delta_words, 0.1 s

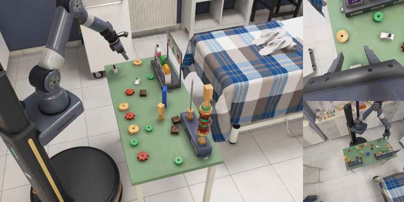R -206 1050 1512, 40 91 13, 32 -1 -95, 60. Base. Camera 1934, -3 69 72, 100 4 0

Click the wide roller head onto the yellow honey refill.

R left 49 down 20 near 4 ccw 1 B500500500
